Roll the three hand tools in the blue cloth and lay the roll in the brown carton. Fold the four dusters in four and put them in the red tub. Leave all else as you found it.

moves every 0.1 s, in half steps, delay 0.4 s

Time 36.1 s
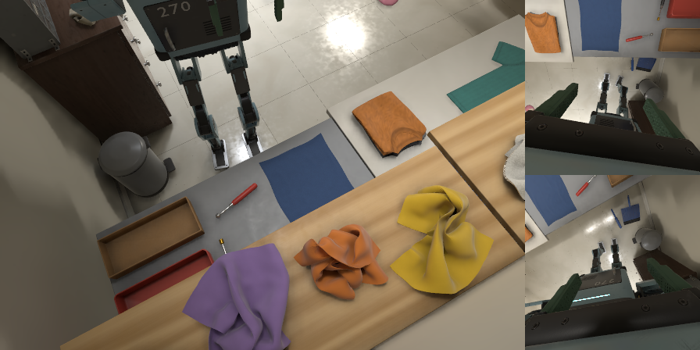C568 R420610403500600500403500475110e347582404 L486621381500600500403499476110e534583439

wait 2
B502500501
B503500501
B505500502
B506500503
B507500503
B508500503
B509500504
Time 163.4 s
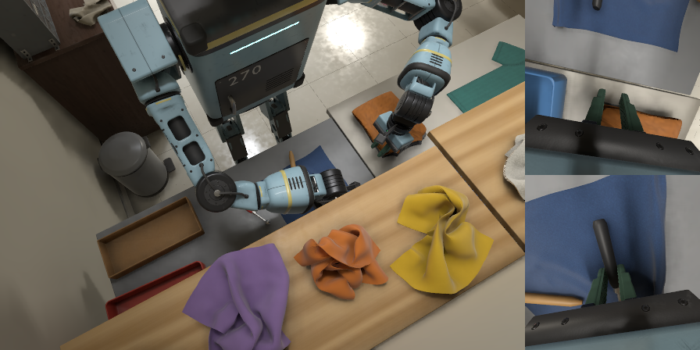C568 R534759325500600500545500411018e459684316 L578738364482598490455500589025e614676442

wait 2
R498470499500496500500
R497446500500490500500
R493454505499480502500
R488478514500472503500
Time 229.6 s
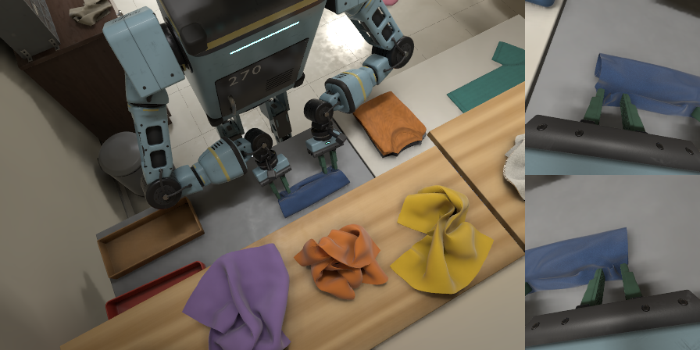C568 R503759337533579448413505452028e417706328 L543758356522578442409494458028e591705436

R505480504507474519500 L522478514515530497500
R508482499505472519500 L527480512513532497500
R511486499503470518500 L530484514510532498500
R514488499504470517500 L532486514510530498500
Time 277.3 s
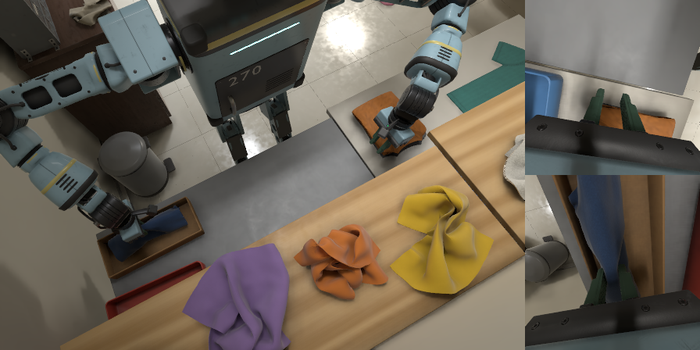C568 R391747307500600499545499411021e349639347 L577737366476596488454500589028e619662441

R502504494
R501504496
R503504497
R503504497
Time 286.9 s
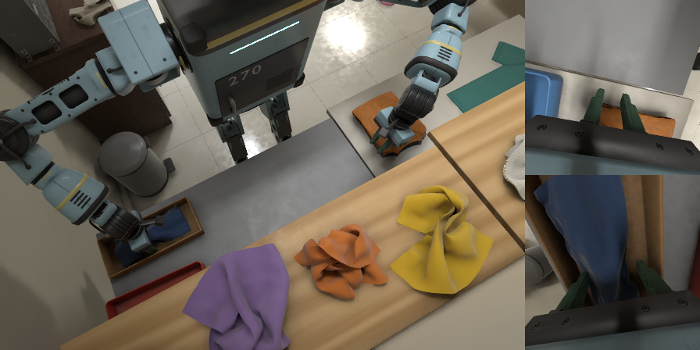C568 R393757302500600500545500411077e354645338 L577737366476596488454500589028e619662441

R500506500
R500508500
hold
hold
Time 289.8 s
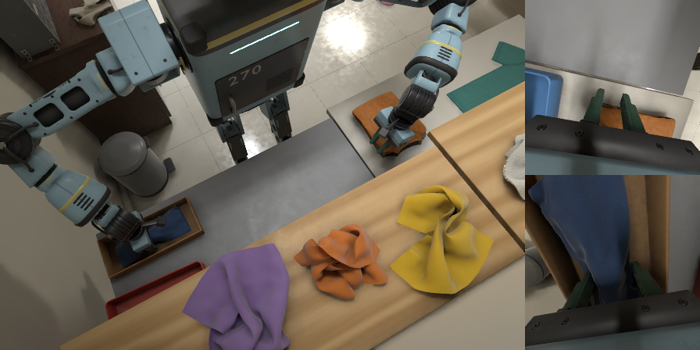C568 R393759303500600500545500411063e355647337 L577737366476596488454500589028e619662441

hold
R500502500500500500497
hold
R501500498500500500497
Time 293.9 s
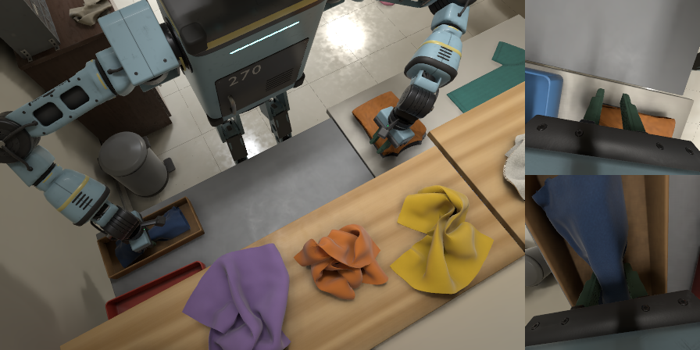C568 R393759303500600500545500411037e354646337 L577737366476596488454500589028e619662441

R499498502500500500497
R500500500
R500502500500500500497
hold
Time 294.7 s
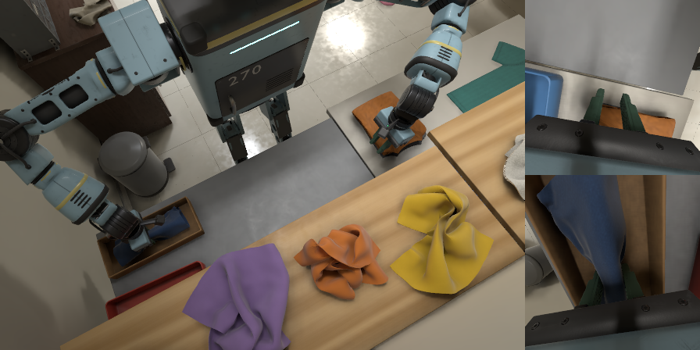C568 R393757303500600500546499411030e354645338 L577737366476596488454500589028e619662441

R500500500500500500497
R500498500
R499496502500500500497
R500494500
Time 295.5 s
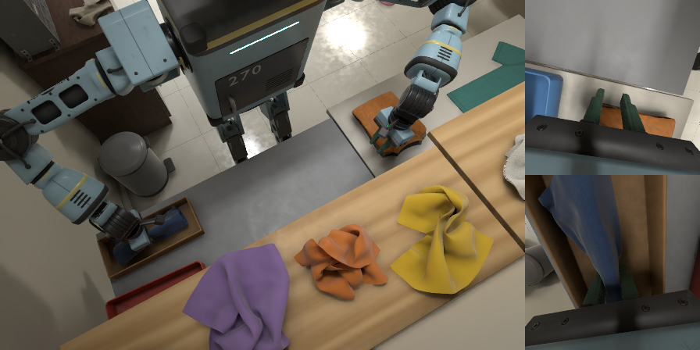C568 R393757303500600500546500411022e354645338 L577737366476596488454500589028e619662441

R500494500
R500496500
R500496500
R500494500
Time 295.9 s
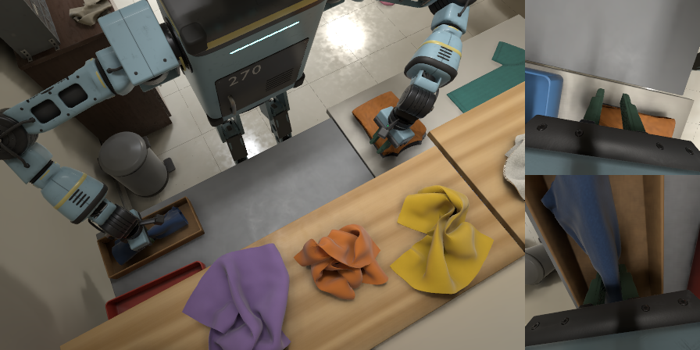C568 R393756303500600500546500411022e353645339 L577737366476596488454500589028e619662441

hold
hold
R500498500
hold
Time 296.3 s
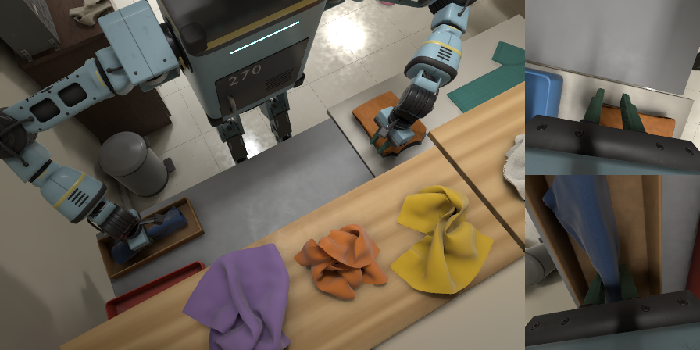C568 R393755303500600500546500411022e353644339 L577737366476596488454500589028e619662441

hold
hold
hold
hold
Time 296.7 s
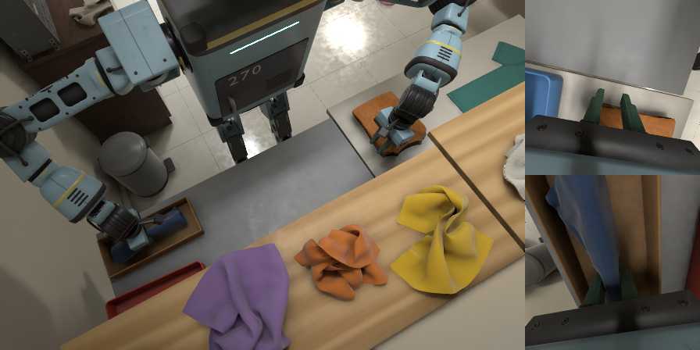C568 R393754303500600500546500411022e353644340 L577737366476596488454500589028e619662441

hold
hold
hold
hold
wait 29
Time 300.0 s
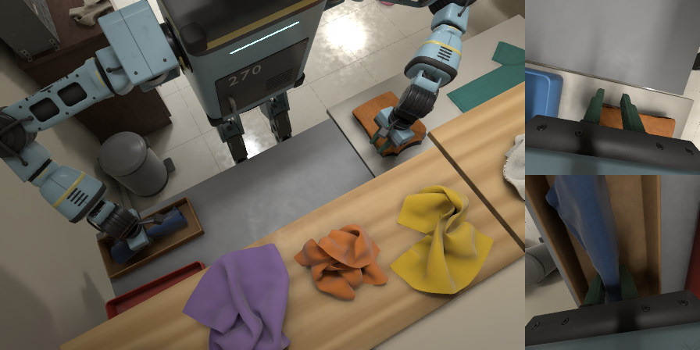C568 R393754303500600500546500411022e353644340 L577737366476596488454500589028e619662441

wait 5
R500500500500500500496
hold
hold
hold
hold
R501474498
R503448497
R504440495
R507442495
R514440499
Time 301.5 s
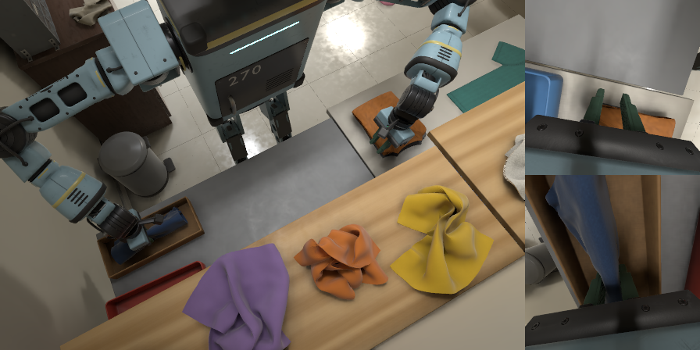C568 R393754303500600500546500411022e353644340 L577737366476596488454500589028e619662441

R523442501
R530456502
R535472506
R539484507
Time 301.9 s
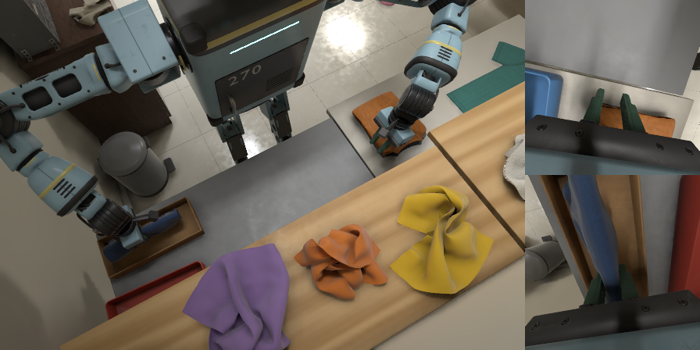C568 R394741302500600500546500411022e350639345 L577737366476596488454500589028e619662441

R546492507
R553496511
R557496514
R560498516
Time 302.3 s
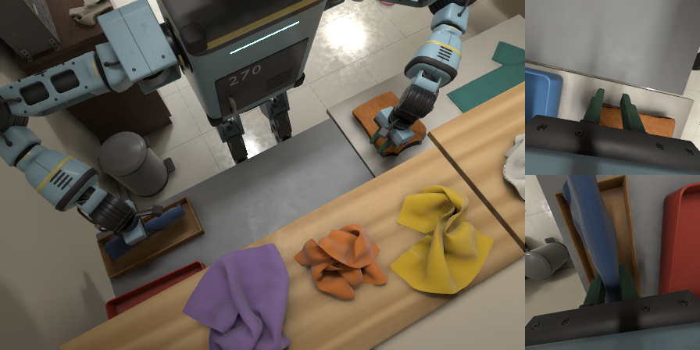C568 R401732303500600500546500411022e350638346 L577737366476596488454500589028e619662441

R561498517
R563498519
R561498520
R559500520
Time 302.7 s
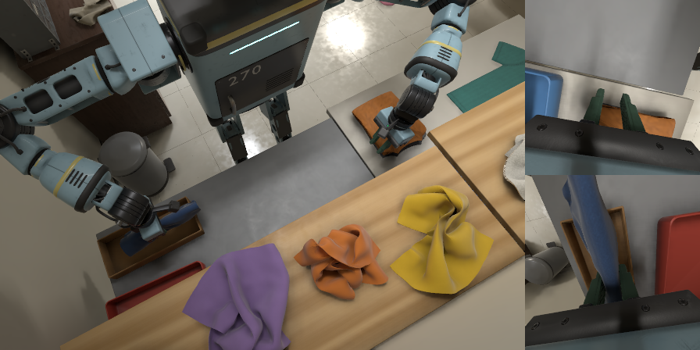C568 R413731305500600500546500411022e352641341 L577737366476596488454500589028e619662441

R556500521
R553502521e531520463
R553502521
R554504519
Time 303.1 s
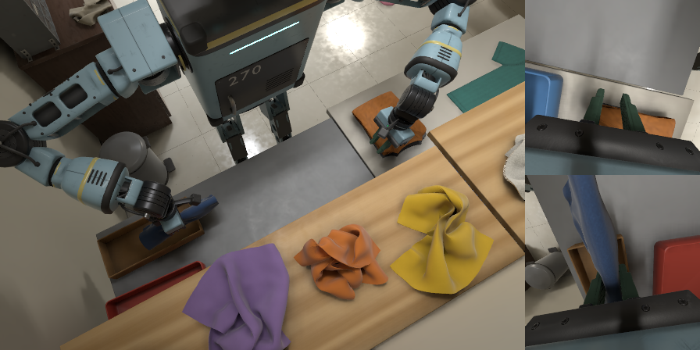C568 R426731310500600500546500411022e357646333 L577737366476596488454500589028e619662441

R554506522
R553506521
R552508522
R552510522
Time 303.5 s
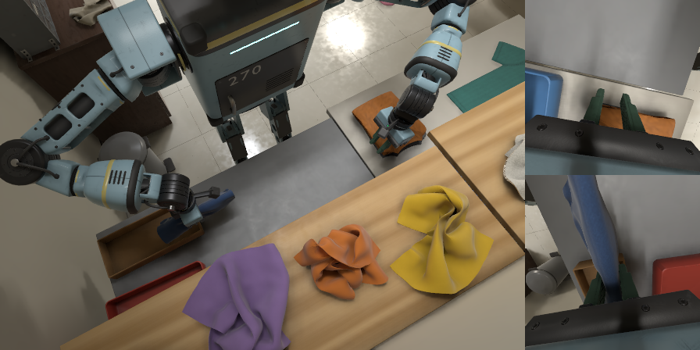C568 R438732314500600500546500411022e364652325 L577737366476596488454500589028e619662441

R553510524
R552508525e553524471
R552508525
R550508524
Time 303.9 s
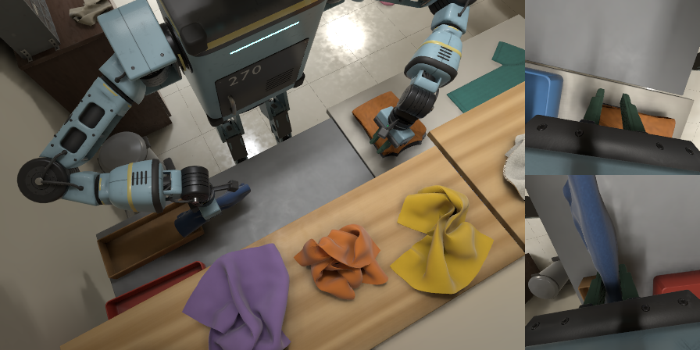C568 R450734319500600500546500411022e374658317 L577737366476596488454500589028e619662441

R549510526
R549510526
R551512527
R548514527
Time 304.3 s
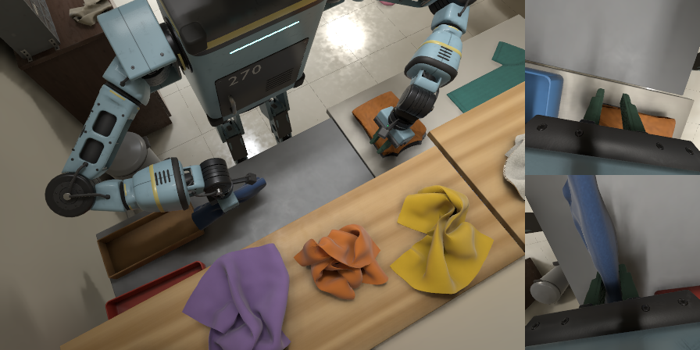C568 R461736325500600500546500411022e385664311 L577736366476596488454500589028e619662441

R547514529
R548514530
R547512531e559522495
R547512531
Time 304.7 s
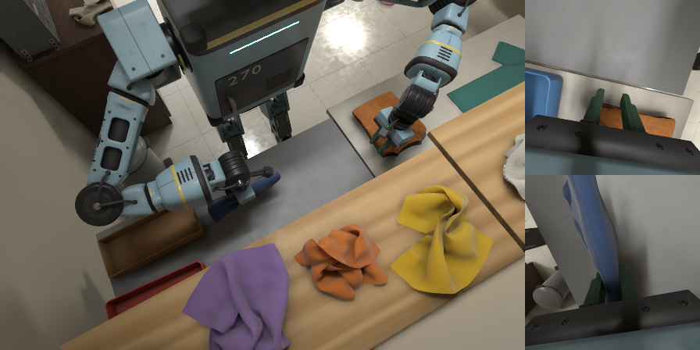C568 R472738330500600500546500411022e398671307 L577737366476596488454500589028e619662441

R548512530
R548510530
R548506530
R549504528
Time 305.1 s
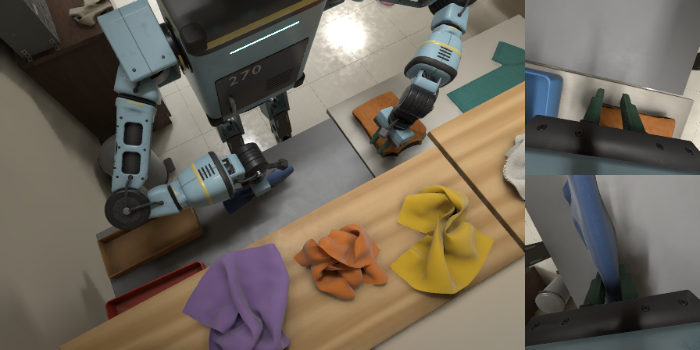C568 R483742337499600500546500411022e411677306 L577737366476596488455500589028e619662441

R549504528
R549504528
R549502528
R549502528
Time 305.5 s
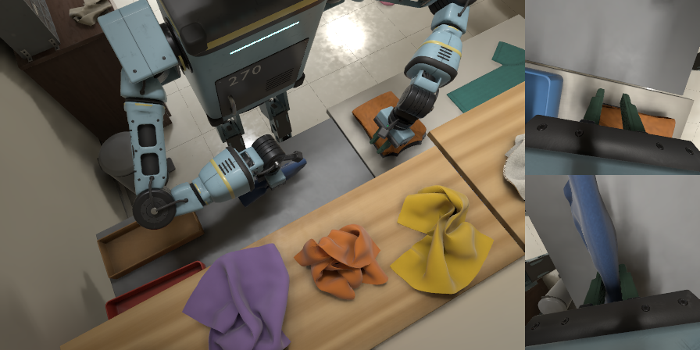C568 R493744344499600500546500411022e424682307 L577737366476596488454500589028e619662441

R549502528
R549502528
R546500526e551502517
R528498516500502497500e532498509
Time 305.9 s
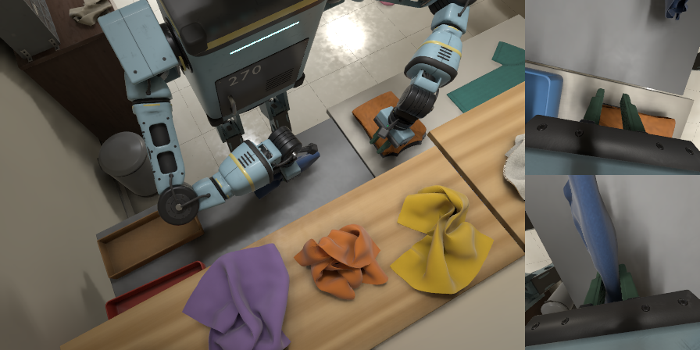C568 R503744349499600500546500411022e436686310 L577737366476596488454500589028e619662441

R509498505
hold
hold
hold
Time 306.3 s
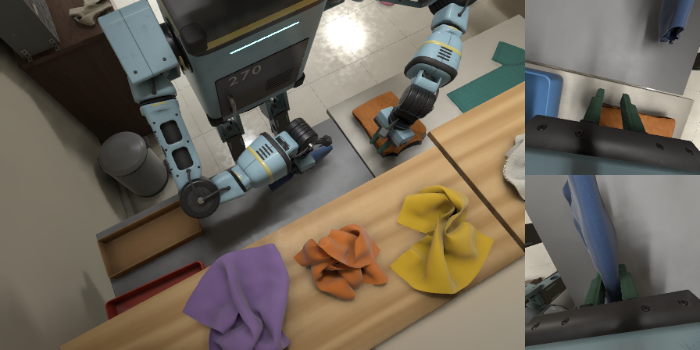C568 R515745356500600500546500411022e448688314 L577737366476596488454500589028e619662441

hold
R500500500
R500504500
R500508500
R500510500
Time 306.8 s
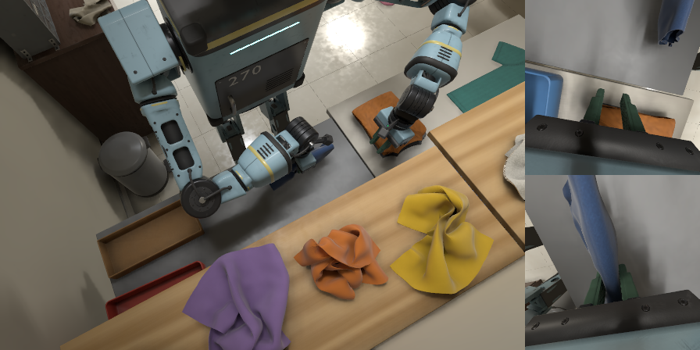C568 R515745356501600500545500411022e449688314 L577737366476596488454500589028e619662441

R501510498
R501510498
R501510498
R503510497
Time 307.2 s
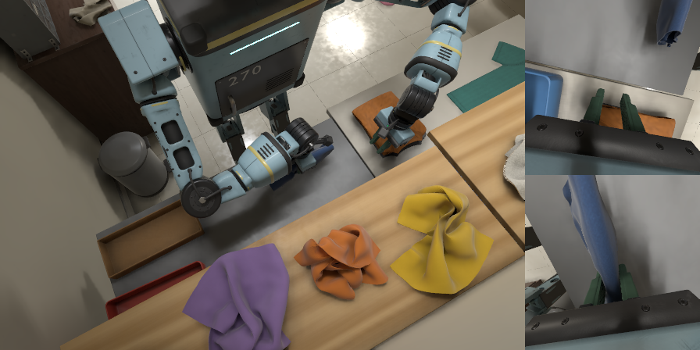C568 R515746356501600500545500411022e449688315 L577737366476596488454500589028e619662441

R501510496
R500510497
R501510496
R503510497
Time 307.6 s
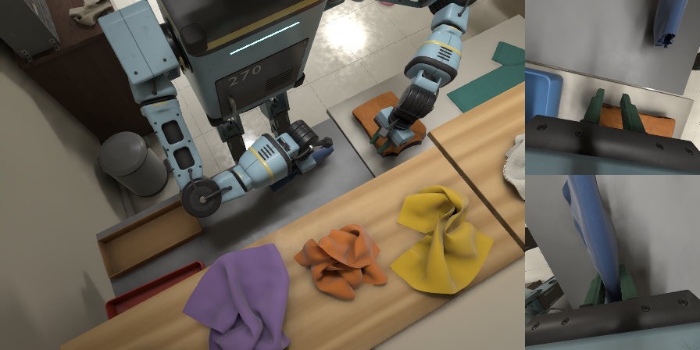C568 R515749356501600500545500411022e449689315 L577737366476596488454500589028e619662441

R503510497
R504508495
R502508494
R504508493
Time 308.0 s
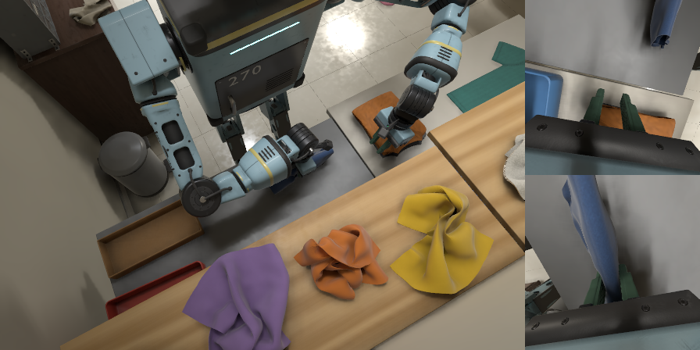C568 R515751355501600500545500411022e448690315 L577737366476596488454500589028e619662441

R504506493
R504504493
R505504491
R505504491
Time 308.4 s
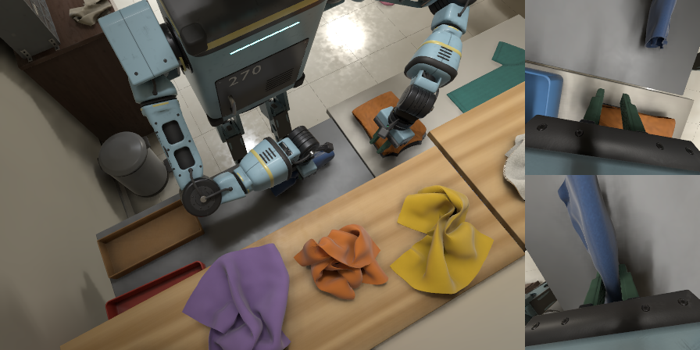C568 R516753354500600500545500411022e449690316 L577737366476596488454500589028e619662441

R505504491
R505504491
R503504490
R505502488
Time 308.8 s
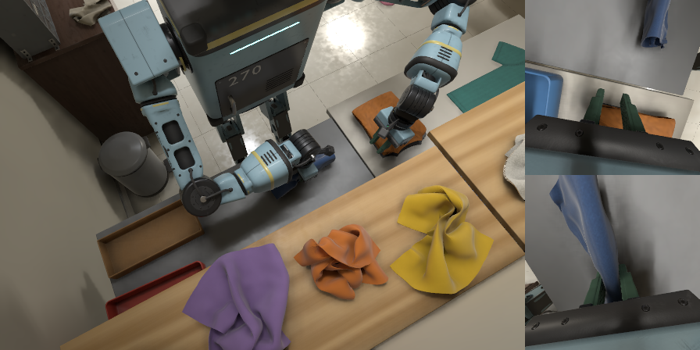C568 R517754352501600500545500411022e449690316 L577737366476596488454500589028e619662441

R506502490
R505502491
R505502491
R506502490499500502500
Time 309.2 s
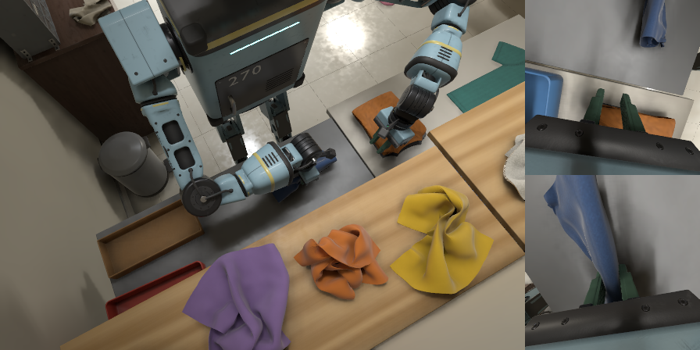C568 R518756350501600500545500411022e449690316 L577737366476596488454500589028e619662441

R505502491
R505502491
R506502490
R506502490
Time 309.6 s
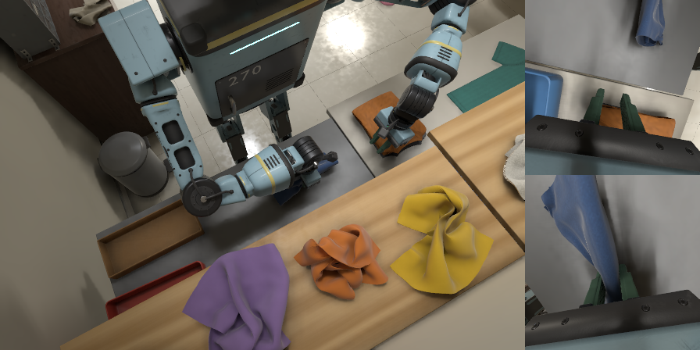C568 R519756348501600500545500411022e449690316 L577737366476596488454500589028e619662441

R505502491
R505500491
hold
R500500497
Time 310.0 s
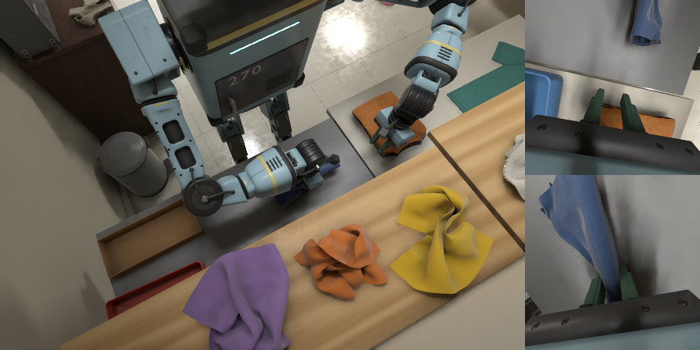C568 R520757345500600500545500411022e450689316 L577737366476596488454500589028e619662441

hold
R500500500
hold
hold
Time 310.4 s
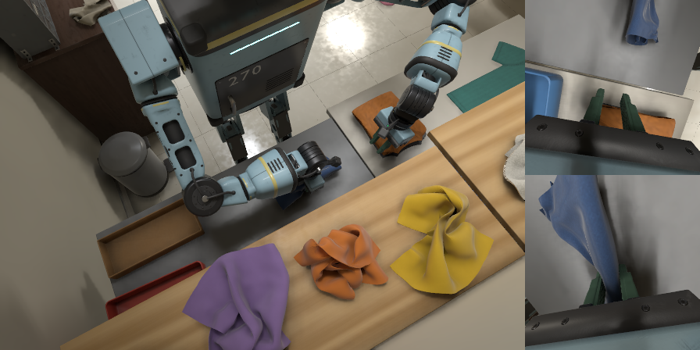C568 R521757344500600500545500411022e450689316 L577737366476596488454500589028e619662441

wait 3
R501502498
R501504498
R500504500
R500504500
R501506498
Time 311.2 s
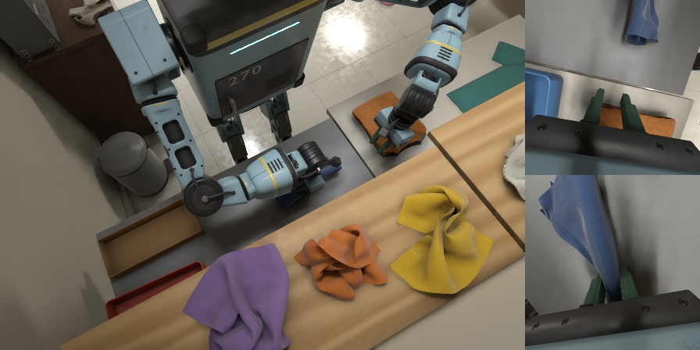C568 R521757344500600500545500411022e450689316 L577737366476596488454500589028e619662441

R500500500
hold
hold
hold
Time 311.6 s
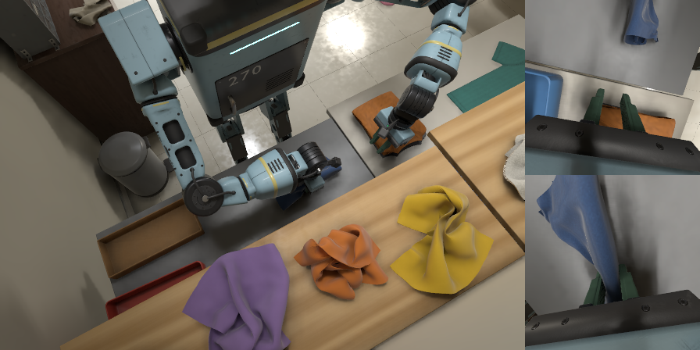C568 R521757344500600500545500411022e450689316 L577737366476596488454500589028e619662441

hold
hold
hold
hold
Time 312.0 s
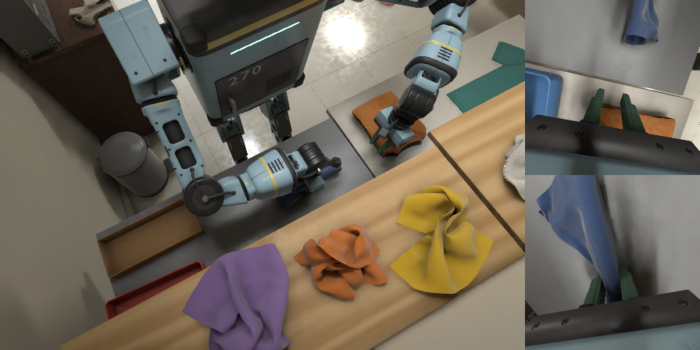C568 R521757344500600500545500411022e450689316 L577737366476596488454500589028e619662441

hold
R500500500500500500510
R500500500500500500508
hold
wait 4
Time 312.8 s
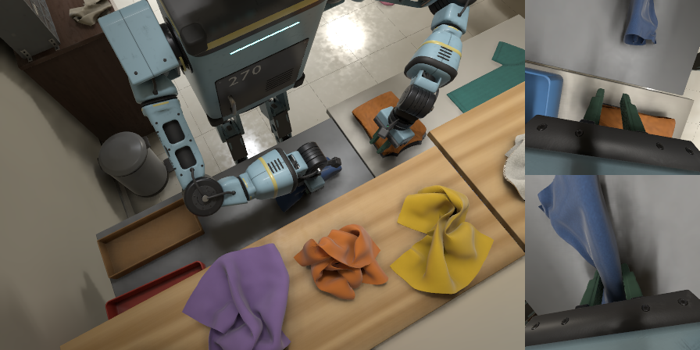C568 R521757344500600500545500411030e450689316 L577737366476596488454500589028e619662441

hold
R500500500500500500512
hold
hold
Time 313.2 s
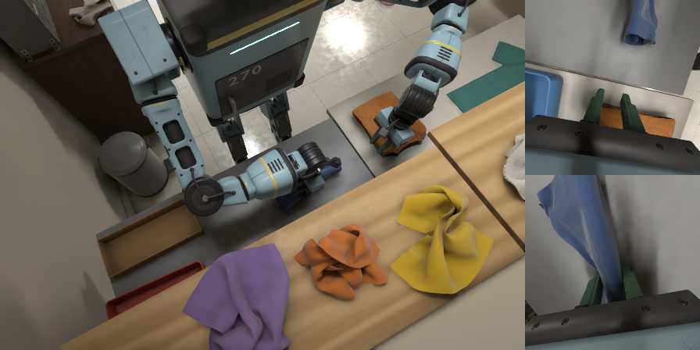C568 R521757344500600500545500411030e450689316 L577737366476596488454500589028e619662441

hold
hold
hold
hold
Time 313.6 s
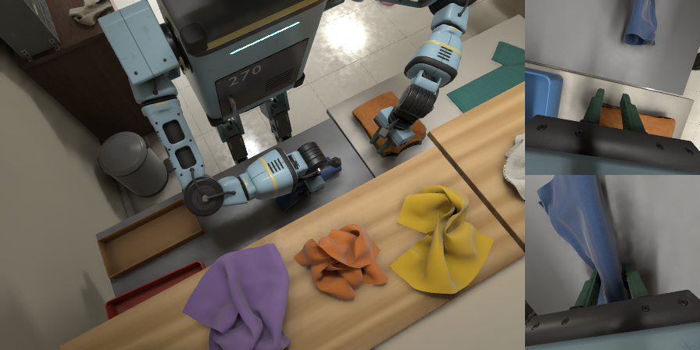C568 R521757344500600500545500411042e450689316 L577737366476596488454500589028e619662441

hold
hold
R500500500500500500512
hold
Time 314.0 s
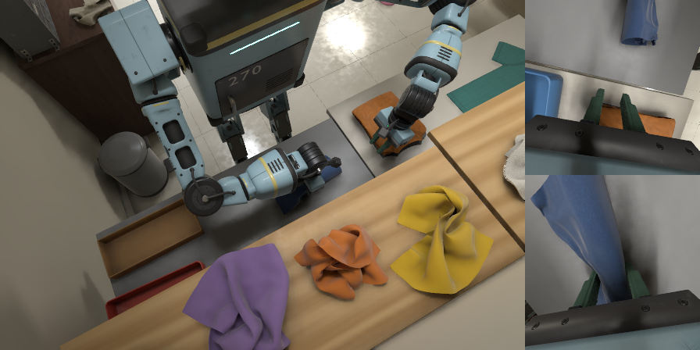C568 R521757344500600500545500411042e450689316 L577737366476596488454500589028e619662441

hold
hold
hold
hold
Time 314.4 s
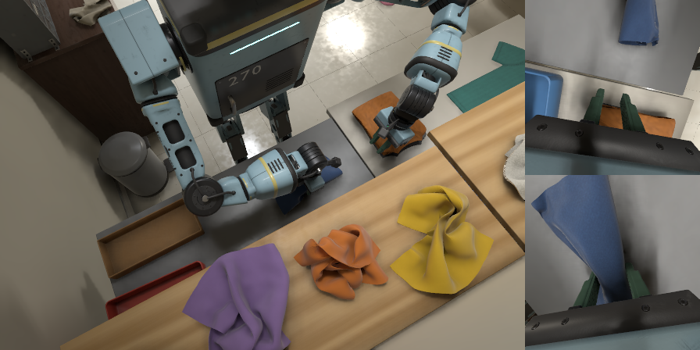C568 R521757344500600500545500411043e450689316 L577737366476596488454500589028e619662441

hold
hold
R500500500500500500514
hold
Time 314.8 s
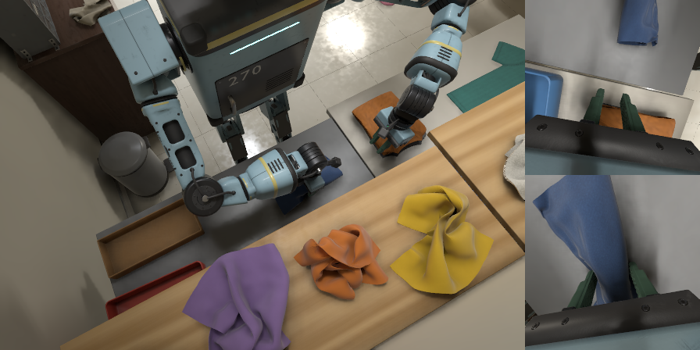C568 R521757344500600500545500411054e450689316 L577737366476596488454500589028e619662441

hold
hold
hold
hold
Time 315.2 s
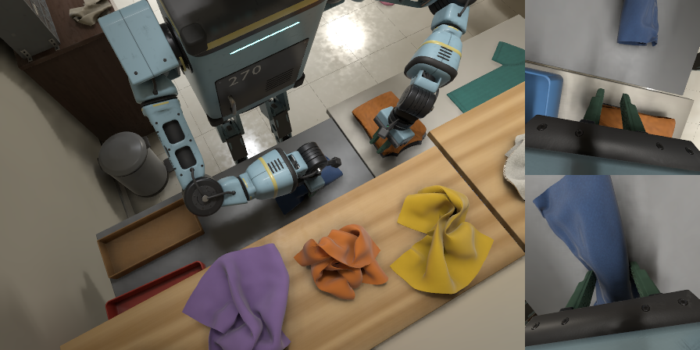C568 R521757344500600500545500411065e450689316 L577737366476596488454500589028e619662441

R500464500
R500430500
R498432499
R496454499502502501500
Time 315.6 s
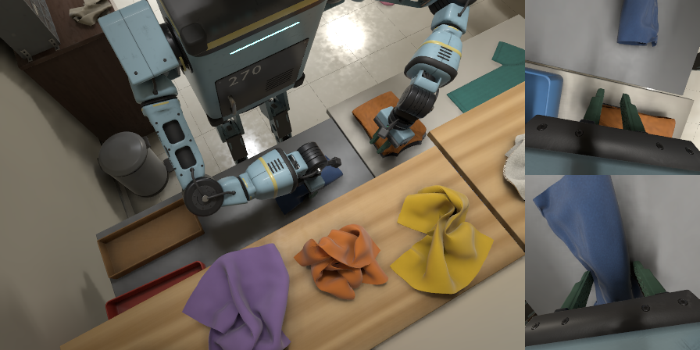C568 R521757344500600500545500411068e450689316 L577737366476596488454500589028e619662441

R491476498502514501500
R486494498500528500500
R474502497500534500500
R463500495500534500500
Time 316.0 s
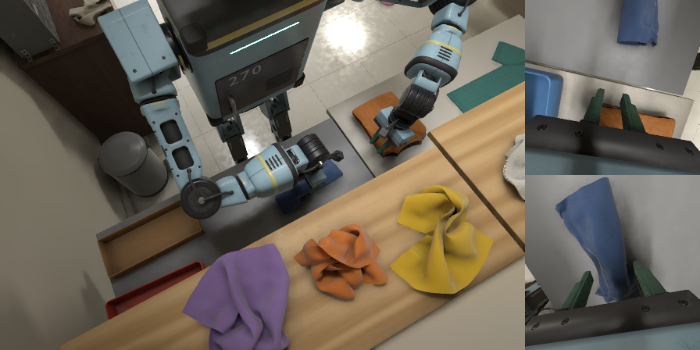C568 R521746344500600500545499411068e450685313 L577736366476596488454500589028e619662441

R451500493500534500500
R441500495500534500500
R434500494500532500500e434504492
R434500492500530500500e433500493
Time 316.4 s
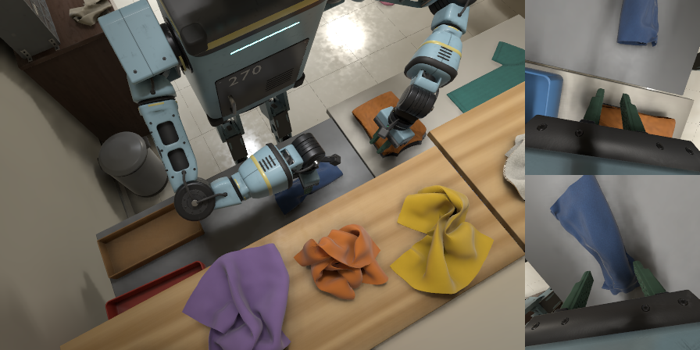C568 R517743343500600500526500403068e447686312 L577737366476596488454500589028e619662441

R458500494502520501500e457500498
Re487500500
R500502503500500500500
hold
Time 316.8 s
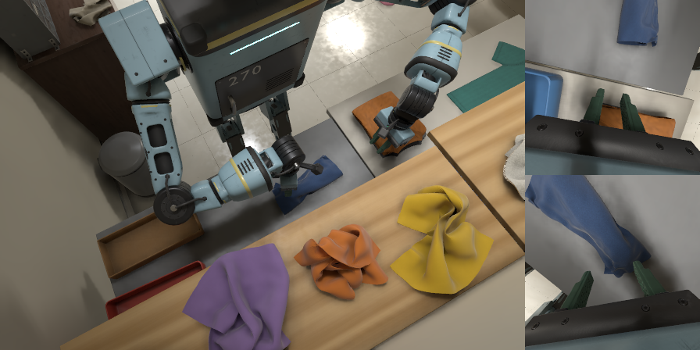C568 R503743341500600500501500400068e434688311 L577737366476596488454500589028e619662441

R500500500
hold
hold
R497500503498510499496 L486502507501486498504
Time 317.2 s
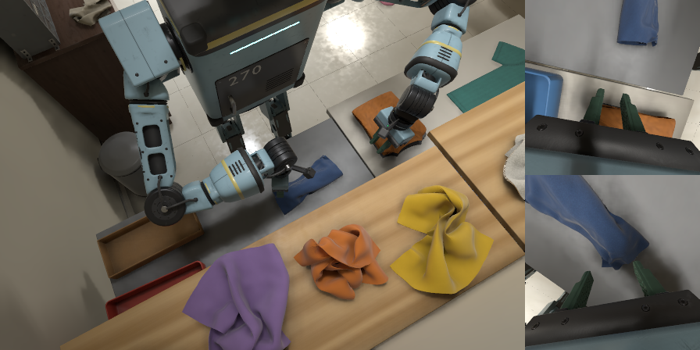C568 R500744341500600500495500400068e428688311 L577737366476596488454500589028e619662441

R495502506497520497500 L473506514503472497500
R492504506497522497496 L467508514503466497500
R493504505497522497500 L466508513504466498500
R495504506497522497496 L468508513505466497500
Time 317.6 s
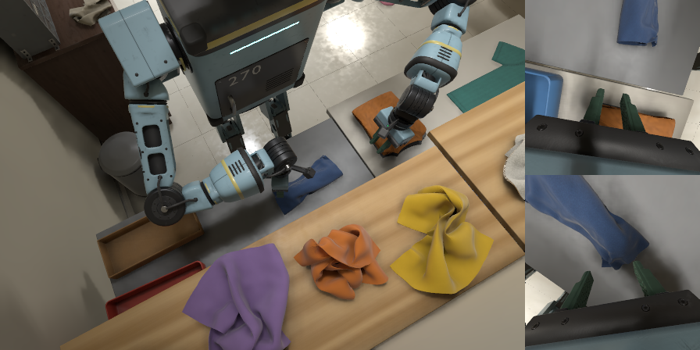C568 R500743341500600500494500400067e428688311 L577737366477596488453500588028e619662441

R495504506497522497500 L470508511505466497500
R495504506495524496496 L468508510503466497500
R495504506495524496500 L468508510503466497500
R495504506497522497496 L469508508504466498500
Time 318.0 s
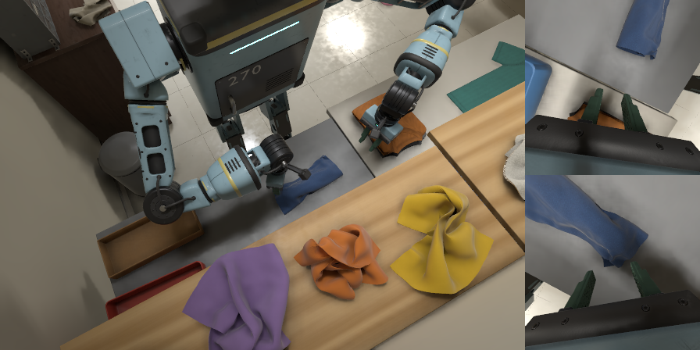C568 R498744342502600497477498403056e427690312 L570738369482597486432498574032e618664441

R495504506497522497500 L471510507504466498500
R498504506495522496496 L472510505505466497500
R498504506498522496500 L472510502504466495500
R496504505498522496496 L470510501501466498500e488526477
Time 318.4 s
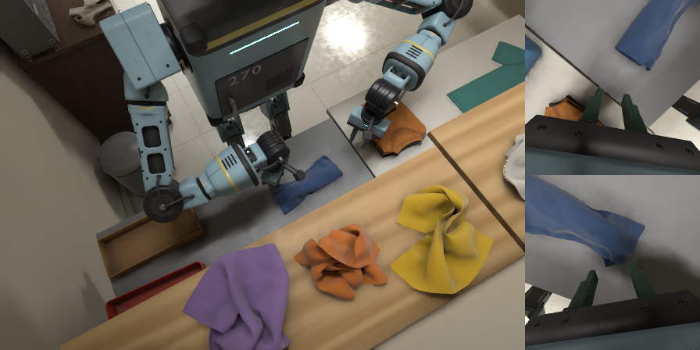C568 R497745344504600494460496408048e425693315 L563740372488598484416498553032e617669439

R496506505497522495500 L472510500498466499500
R498506506497522495496 L472510500498466499500
R497504503498522496500e495508506 L470510498497466500500
R496506505498522496496 L471510497497468500500
